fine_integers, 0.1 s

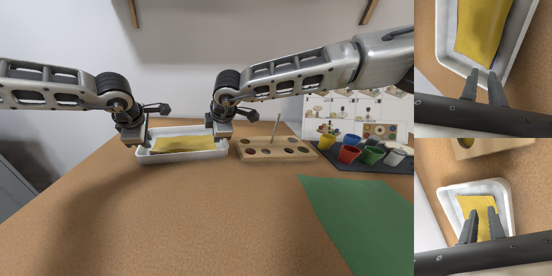R 536 -93 79, 50 1 -86, -86 0 -50, 18. L 533 138 77, 50 0 -87, -87 -1 -50, 18. Base. Head -7 31. Camera 129 -11 325, 85 -10 -52, -12 -99 0
53614,-9286,7871,-19264,19191,-5123,1819,53306,13806,7676,-19431,19123,-5146,1821,0,0,0,-1211,5495

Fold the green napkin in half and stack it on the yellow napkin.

52647,-9307,9614,-19284,19201,-5120,1819,52308,13751,9445,-19425,19133,-5124,1821,-5,-2,1,-1203,5498
